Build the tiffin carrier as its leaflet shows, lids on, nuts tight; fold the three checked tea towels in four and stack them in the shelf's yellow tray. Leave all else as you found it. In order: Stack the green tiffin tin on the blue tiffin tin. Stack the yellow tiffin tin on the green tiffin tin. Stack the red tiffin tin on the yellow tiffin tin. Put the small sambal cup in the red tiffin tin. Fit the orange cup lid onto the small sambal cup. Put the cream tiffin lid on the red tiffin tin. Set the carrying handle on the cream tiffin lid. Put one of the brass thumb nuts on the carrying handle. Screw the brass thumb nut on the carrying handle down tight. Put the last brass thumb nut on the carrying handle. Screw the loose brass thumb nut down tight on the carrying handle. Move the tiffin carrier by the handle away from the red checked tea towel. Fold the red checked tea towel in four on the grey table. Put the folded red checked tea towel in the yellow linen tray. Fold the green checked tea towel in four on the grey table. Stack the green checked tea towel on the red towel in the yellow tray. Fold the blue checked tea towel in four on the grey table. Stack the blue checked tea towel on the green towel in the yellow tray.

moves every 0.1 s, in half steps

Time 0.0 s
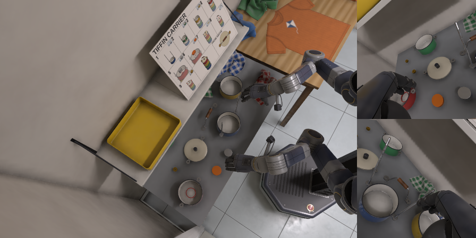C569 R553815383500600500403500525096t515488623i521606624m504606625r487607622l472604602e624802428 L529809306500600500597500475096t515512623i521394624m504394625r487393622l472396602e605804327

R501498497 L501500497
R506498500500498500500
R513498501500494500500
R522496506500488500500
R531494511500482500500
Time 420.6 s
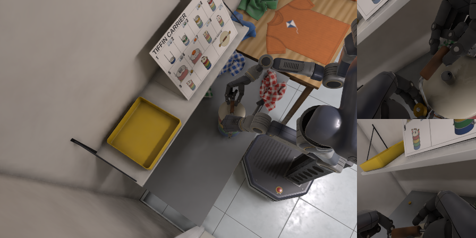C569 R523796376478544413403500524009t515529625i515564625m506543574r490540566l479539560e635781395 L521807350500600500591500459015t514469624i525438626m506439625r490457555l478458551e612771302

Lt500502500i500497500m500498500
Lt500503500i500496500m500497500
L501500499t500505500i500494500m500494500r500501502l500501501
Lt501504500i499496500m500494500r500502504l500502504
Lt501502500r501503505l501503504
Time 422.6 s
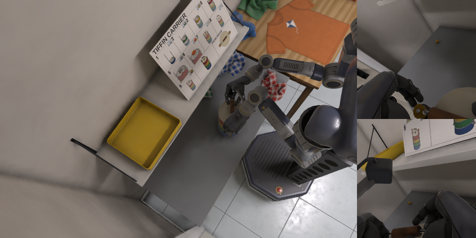C569 R523796376478544413403500524009t515530624i515564625m506543574r490540566l479539560e635781395 L521808350499600500578500563028t515475624i524432626m507432626r490460566l479461560e590779309

hold
Li500507499m500506499
Lt500496500i500503499m500506499
Rt501502500 Lt500501500m500505500
Lt500499500m499500500
Lt501490497i499506498m499503498r500500499l500500499
Rt501502499 Lt502480494i498510497m499507496r500500497l500500497
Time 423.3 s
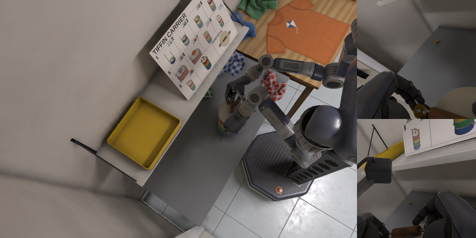C569 R523796376478544413403500524009t515530625i515564625m506543574r490540566l479539560e635781395 L521808350500600500578500563017t515471624i524438625m506439625r490460566l479461559e590779309

Lt503474490i497514495m500511494
Lm500510495r500500497
L501498499500510500500t503476491i498514495r500500497l501499498
L501498499501530499500l501499498
Rt500501500 L503498500501546499500m499510496r500500497l501499498
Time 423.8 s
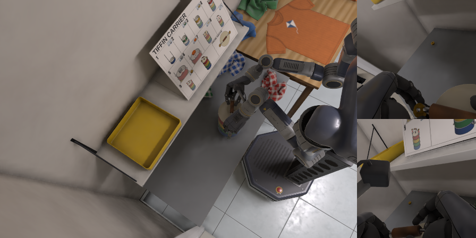C569 R523796376478544413403500524009t515530624i515564625m506543574r490540566l479539560e635781395 L521808350500600501584499554014t515468624i524438625m507440624r490460561l479460555e595778309

L504498499500552500500r500500497l500500498
L504498499499552501500
L503498500499552501500i497515495r500499497l500500498
L501498499501552501500
L501498499501552501500
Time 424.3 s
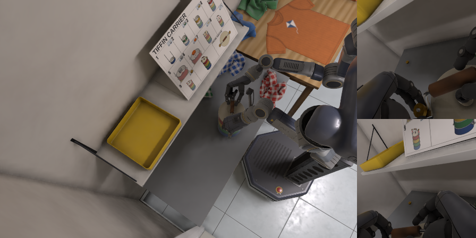C569 R523796376478544413403500524009t515529624i515564625m506543574r490540566l479539560e635781395 L521808350500600500599500513014t515468624i525438625m506441625r490459558l479459553e609773306

L503498500500540500500r500499499l500499499
L503498500500520500500
Lt502483494i497512496m500507497l500499499
Rt500502499 Lt501484495i497511496m500506497r499499499
hold
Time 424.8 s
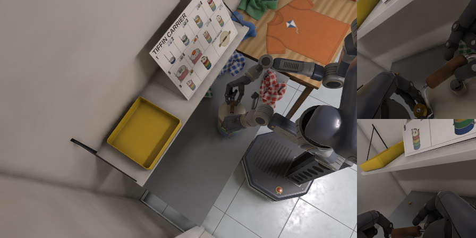C569 R523796376478544413403500524009t515529624i515564625m506543574r490540566l479539560e635781395 L521808350500600500599500490015t515469624i524438626m506441625r490458556l478458551e611772304

L503498497500508500500r499499499
Rt500503500 L503498497500526500500
L501498499500540500500t501482494i498512496m500507497
L501498499500544500500t502479493i498514496m500508497r500499500
L503498500501536501500t502477492i498515495m500509496
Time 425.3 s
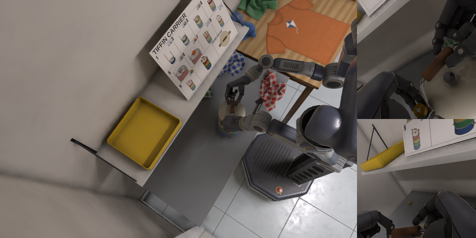C569 R523796376478544413403500524009t515530625i515564625m506543574r490540566l479539560e635781395 L521808350500600500592500462015t516469624i524437626m506441625r490457556l478458551e611771302

L503498500t501476491i498516494
Li498517494
hold
Rt501503499
L504498502t500487496i498509497m499505498
L505498503499502499500t500499500i500501500m500501500
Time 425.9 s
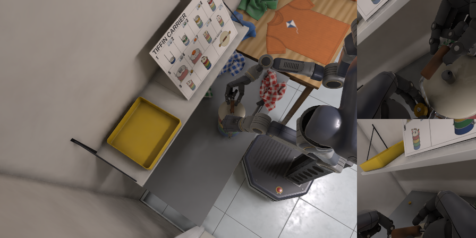C569 R523796376478544413403500524009t515530624i515564625m506543574r490540566l479539560e635781395 L521808350499600500591501458015t516469624i524438626m507441625r490457556l478458551e611771302

L507500502499488499500t500501500i500498500m500499500
L506500500500458500500t500502500i500497500m501497500
L504500502501434499500t500503500i500496500m500497500
L503500500501426499500t500505500i500495500m500494500r500501502l500501501e489508529
L500500500500426500500t500503500i500497500m500494500r500502503l501502503
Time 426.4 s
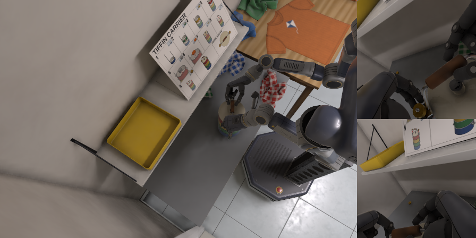C569 R523796376478544413403500524009t515530624i515564625m506543574r490540566l479539560e635781395 L522808351501600501600499498024t516473624i524433626m507435626r490457556l478458551e611772305

L500500500499426501500i500499499m500495499r500502507l501502506
L499498499500426500500m500498500r500500504
L499498499500428500500m499500500r500500503
L500498497500440500500r500500502l500500502
L502500496499468499500t499500500m500501500l500500502
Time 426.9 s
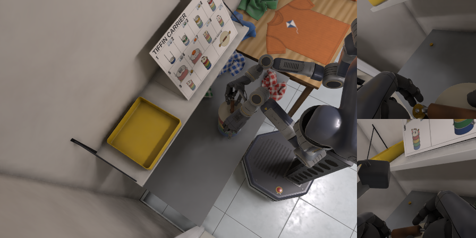C569 R523796376478544413403500524009t515530624i515564625m506543574r490540566l479539560e635781395 L521807351499600500580500560028t516475624i524432625m506431625r490459563l479460557e592779309

Lr500500502
Lr500500502
Lt500495500i500504500m500505500r500501502l501500501
hold
L501500499t500495500i500504500m500505500
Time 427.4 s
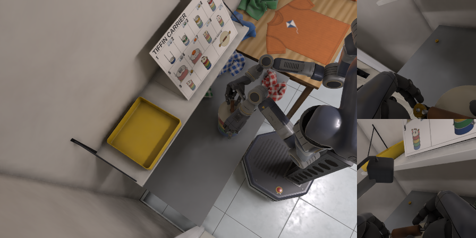C569 R523796376478544413403500524008t515530624i515564625m506543574r490540566l479539560e635781395 L522808351500600500578500563022t515471624i524435625m506435625r490460566l479461559e588780309

Rt500503500 Lt500496500i500504500m500505500
Lt500501500i500504500m500505500
Li500505500m500500499
Lt501492498i499502499m500503498
Rt501502500 Lt502480495i498506498m499507497r500500497l500500498
Lt502477493i498508497m499510497
Lt502481494i499508497m499509497r500500497l501500497
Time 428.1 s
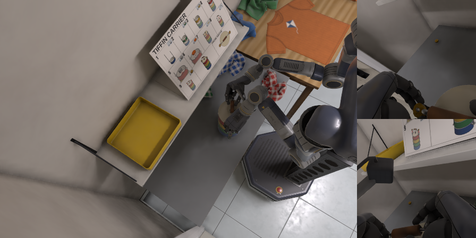C569 R523796376478544413403500524008t515530625i515564625m506543574r490540566l479539560e635781395 L521808351500600500578500563016t515469624i524438625m506438625r490460564l479461558e589780309

L501498499501508501500i499509497r500500497
L501498499501528501500m500509496l501499498
L501500499500544500500r500500497l500500498
Rt500501499 L501500499500552500500t502481493i498510497m500509496r500500497l500500498
L501498499500552500500t501478492i498512496m500510496l500500498
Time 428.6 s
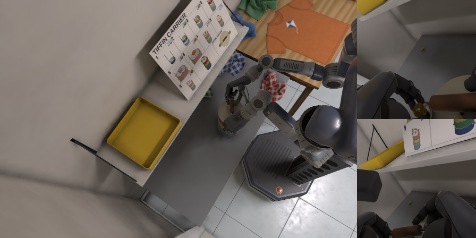C569 R523796375478544413403500524008t515530625i515564625m506543574r490540566l479539560e635781395 L521808351501600500592499538015t516468624i524437625m506440625r490460560l479460555e602776308

L503498500501552501500t500477492i498513496m500510496r500499497l500499498
L503500500501552501500t500476491i498514495m500511495l500499498
L503500500500552500500l500499498
L503498500500542500500r500499499
L503498500501522501500r500499499l500499499
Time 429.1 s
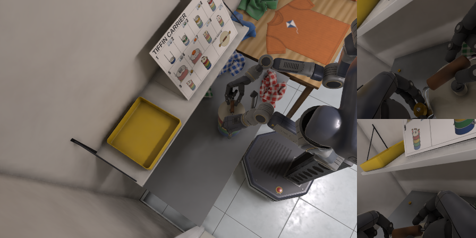C569 R523796375478544413403500524009t515530624i515564625m506543574r490540566l479539560e635781395 L521808350501600500600499493014t515468624i524438625m507440625r490459557l478459552e611772304

hold
L503498500499502501500
Lr499499499
L503498500500500500500
L503498500500506500500
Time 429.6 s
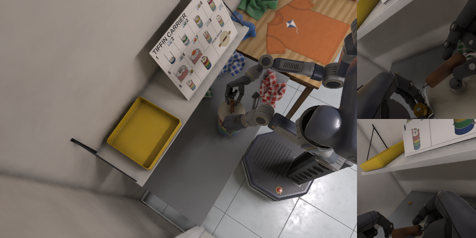C569 R523796376478544413403500524009t515530624i515564625m506543574r490540566l479539560e635781395 L521808351500600500599500489014t515468624i524438625m507440625r490458556l478458551e612771304

L503498500500522500500
L503498500500530500500
L501498499500518500500
hold
hold
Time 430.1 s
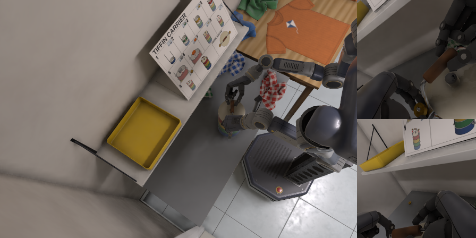C569 R523796375478544413403500524009t515530624i515564625m506543574r490540566l479539560e635781395 L521808350500600500597500474014t515468624i524438625m507440625r490457556l478458551e612771303

L503498500500518500500
L503498500500532500500
L503498500501524501500
hold
L503498500m499509496r500499500
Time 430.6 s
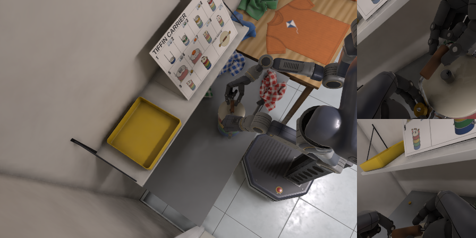C569 R523796375478544413403500524009t515530624i515564625m506543574r490540566l479539560e635781395 L521808350500600500591500459014t515468624i524438625m507440625r490457556l478458551e612771301

hold
Lt501482493i498510496m500507497
Rt500502500 Lt500494498i499504499m500502499r500501500
Lt500501500i500499500m500499500
Lt500502500i500498500m500498500
Lt500503500i500497500m500497500
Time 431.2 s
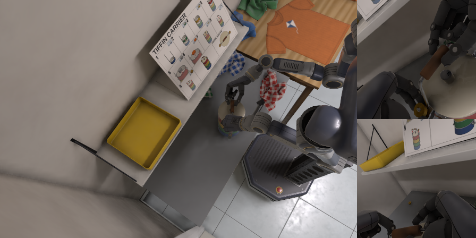C569 R523796376478544413403500524009t515530625i515564625m506543574r490540566l479539560e635781395 L521808351500600500591500460018t515470624i524436625m506439625r490458556l478458551e612771301

Lt500504500i500496500m501496500
Lt500504500m500494500r500500503l501502502
Lr500501504l500501503
L501500499500496500500t500501500r500501507l501502506
L501502499499470499500
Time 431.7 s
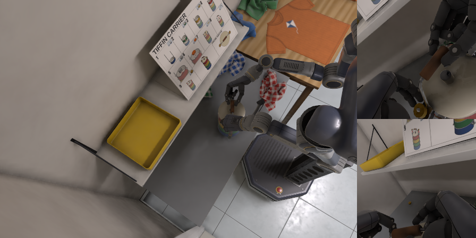C569 R523796376478544413403500524009t515530625i515564625m506543574r490540566l479539560e635781395 L521807351500600500592500461028t515474624i524432625m506432625r490459560l478460554e612771301

L503502497499442499500i499500500r500501505l500500503
L501498499500430500500l500500502
L501498501500428500500r500500502l500500502e479512527
L500498500500428500500r500500501
L499498499500428500500
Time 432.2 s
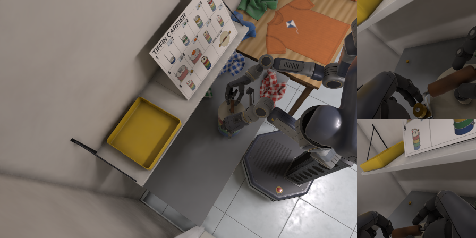C569 R523796376478544413403500524009t515530625i515564625m506543574r490540566l479539560e635781395 L522808351501600500599499515028t515474624i523432625m506432625r490460565l478461559e607774307

L500498500501430501500
L501498499501436501500
L502500496500456500500
Rt500502499
hold
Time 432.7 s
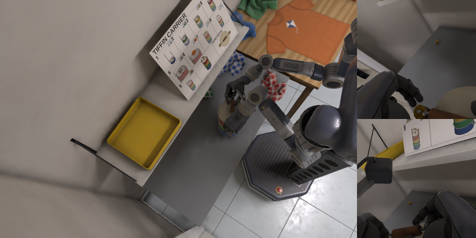C569 R523796376478544413403500524009t515530625i515564625m506543574r490540566l479539560e635781395 L521808351499600500578501563028t515474624i523432625m506432625r490460566l478461559e589779308

Lt500499500i500502500m500501500
Lt500495500i500505500m500504500
hold
Lt500496500i500505500m500504500
L501500499t500501500i500505500m500504500
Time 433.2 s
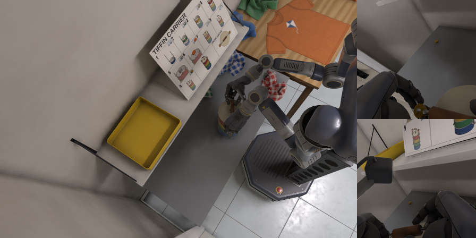C569 R523796376478544413403500524008t515530624i515564625m506543574r490540566l479539560e635781395 L521807351500600500578500563021t515472625i523437625m506436625r490460566l478461559e589779308

Li500505500m500504500
Li500500499m500505500
Li500499499m500505500
Rt500501500 Lt500497500i500503500m500501500
Lt501486496i499508498m500504497r500500499l501500499
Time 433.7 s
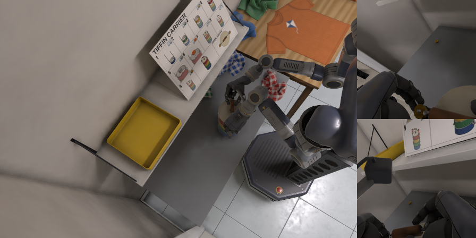C569 R523796375478544413403500524009t515530624i515564625m506543574r490540566l479539560e635781395 L521807351500600500578500563020t515473625i524438625m506440626r490460566l478461559e590779308

Lt502481494i499511497m500507496r500500497l501500497
Rt500502500 L501500501500514500500t501483495
L501498501500536500500t502481494i498511496m499509496r500500497
L503498500500548500500t502478493i497512496m499510496r500500497l501500498
L504500499500552500500t502475491i497514495m499511495l501499498
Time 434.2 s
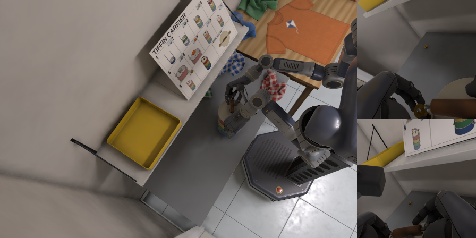C569 R523796375478544413403500524009t515530624i515564625m506543574r490540566l479539560e635781395 L521808351500600500590500544015t516470624i524439625m506442624r490460562l479460556e599777309

L503500500500554500500t502473490i497516494m500511495r500500497l500500498
L503500500501554501500t502472489i497518493r500500497l500500498
Rt500501500 L503498500501552501500t501472489l500500498
L503498500500552500500r500499497l500499498
L501498501500538500500i497519493
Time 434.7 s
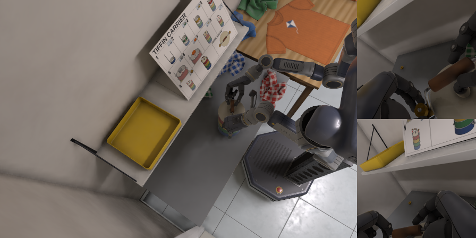C569 R523796376478544413403500524009t515530625i515564625m506543574r490540566l479539560e635781395 L521808350501600500600499496014t516469624i524439626m507443624r490460558l479460553e611772305

hold
Lt500475491i497517494m499508496r500499499l500499499
Lt501473489i496518493m499510495
Lt502472489r499498499
L503498500500512500500
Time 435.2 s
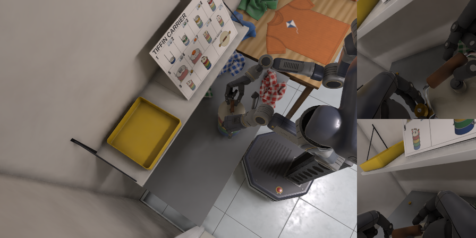C569 R523796376478544413403500524009t515529625i515564625m506543574r490540566l479539560e635781395 L521808351500600500599500490014t515469624i523439626m506442624r490458556l478458551e611772304

L503498500500530500500t501477491i498516494m499508496
Rt501502499 L503498500501528501500t500481493i499514494m499505497
hold
Lt500480493m500506497
Lt501477491i497516494m500508496
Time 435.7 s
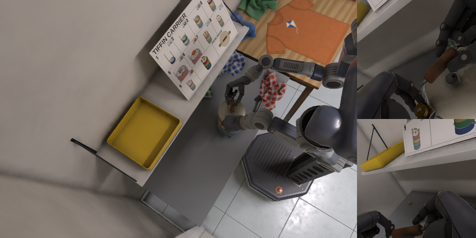C569 R523796375478544413403500524009t515530624i515564625m506543574r490540566l479539560e635781395 L521808351500600501597500474014t515469624i525439625m506442624r490457556l478458551e612771303

Lt502473489i496518493m500510495
L503498500500512500500
Rt500502500 L504498499500530500500
L501498499500528500500
L501498499t502480493i498516494m499506497
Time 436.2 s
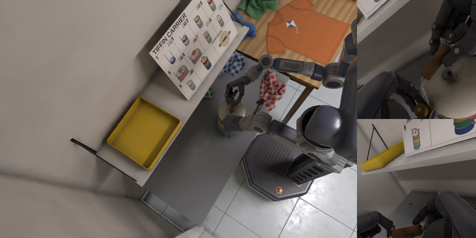C569 R523796375478544413403500524009t515529624i515564625m506543574r490540566l479539560e635781395 L521808351500600500592500460013t515469624i524439625m506442624r490457556l478458551e611771301

Lt502478492i498517494m499507497
Rt500503500 Lt502475490i497518493m499508496
hold
Lt500489497i498508498m500503499
Lt500501500i501500500m500499500
Lt500502500i501498500m500498500
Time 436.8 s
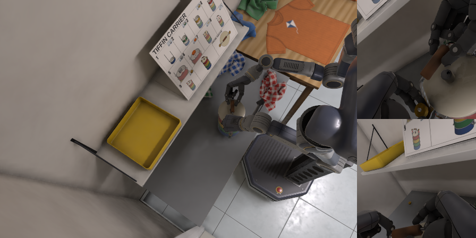C569 R523796376478544413403500524009t515530625i515564625m506543574r490540566l479539560e635781395 L521808351500600500592500460016t515470624i525437626m505441624r490457556l478458551e611771301

Lt500503500i500497500m500497500
Lt500504500i500497500m500496500
Rt500502499 Lt500506500i499493499m501491500r500502502l500501501
Lt500504500i499495499r500502506l500501503
Lm501494501r500500505l500501503
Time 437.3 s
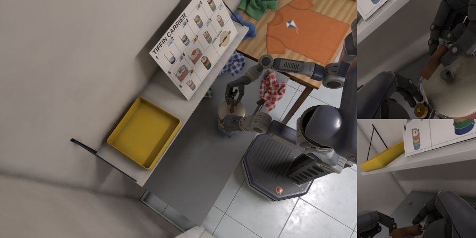C569 R523796376478544413403500524009t515530624i515564625m506543574r490540566l479539560e635781395 L521807351500600500591500460030t515476624i524430625m506432624r490459560l478459553e611771301

Li500499500r500500503l501502506
Lr500500502l501501503
L501500499500480500500r500500502l500500503
L503500500500452500500r500500502l500500502
L503500500500436500500r500500502
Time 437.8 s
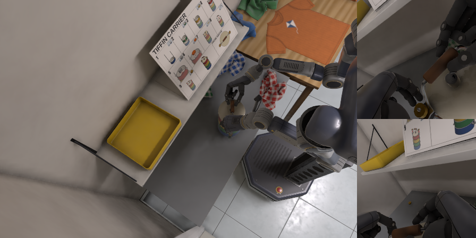C569 R523796375478544413403500524009t515530624i515564625m506543574r490540566l479539560e635781395 L522808351501600500598500482031t515476624i524430625m506431625r490459563l478461558e612771303

L501498499500432500500r500500502e486510526
L500498500500430500500r500500502l501500501
L500500500500430500500
L500500500500430500500r500501501
L501498499500432500500e417528513
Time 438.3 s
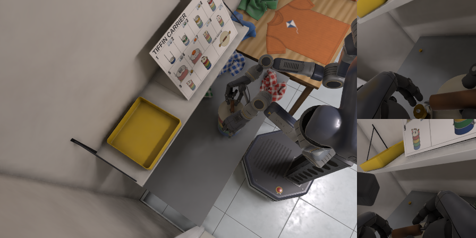C569 R523796376478544413403500524009t515530624i515564625m506543574r490540566l479539560e635781395 L521808351500600500589500546031t515476624i524430625m506431625r490459566l479461559e602776309

L502498496500452500500
hold
hold
L503498500500500500500
hold
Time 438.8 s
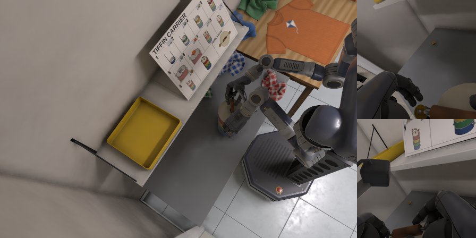C569 R523796375478544413403500524009t515530624i515564625m506543574r490540566l479539560e635781395 L521807351500600500581500559031t515476624i524430625m506431625r490460566l479461559e593779309

hold
L501500499
hold
L503500500
L505500503
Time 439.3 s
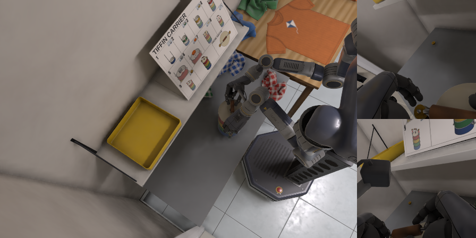C569 R523796376478544413403500524009t515530624i515564625m506543574r490540566l479539560e635781395 L522808351500600500581500559031t515476624i524430625m506431625r490460566l479461559e593779309

L507502505t500496500i500504500m500505500
hold
Li500504500m500505500
Lt500497500i500504500m500505500
Li500504500m500505500
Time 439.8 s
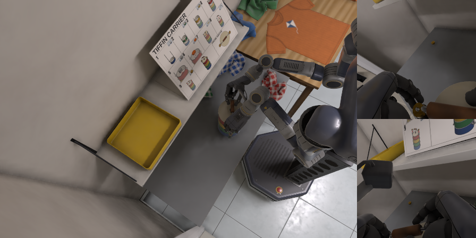C569 R523796376478544413403500524009t515530624i515564625m506543574r490540566l479539560e635781395 L522808351500600500581500559021t515472624i524435625m506436626r490460566l479461559e593779309

Lt500497500i500504500m500500499
Lt500497500i500505500m500499499
Lt499500500i499500500m500502499
Lt501489497i498506498m499509498r500500499l500500499
Lt502480493i498510496m499512496r500500497l500500497
L503500500500504500500t502480493i498511496m499512495l501500497
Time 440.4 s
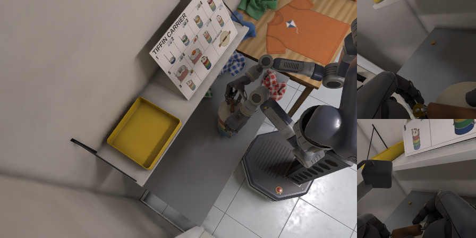C569 R523796376478544413403500524009t515530624i515564625m506543574r490540566l479539560e635781395 L522808351500600500581500559017t515469624i523438625m506438625r490460565l479461558e593779309

L503500500500518500500t502479493i499511496m500512495r500500497
L503498500500532500500i498511496r500500497l501499498
Rt501501500 L504498499500534500500t502476491i498513496m500513495l500500498
L503500500500528500500t502473489i498515495m499514494r500500497l500500498
L501500501500516500500t502472488r500499497l500500498
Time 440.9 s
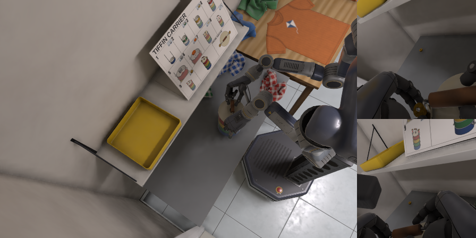C569 R523796375478544413403500524009t515530624i515564625m506543574r490540566l479539560e635781395 L522808351500600500592500540015t516468624i523438625m506440625r490460561l479460555e602776308

L501498501t501473489i498516494l500499498
Lm500512494r500499497l500499498
Lr500499498l500499498
L501500501501506501500
L503500500501520499500
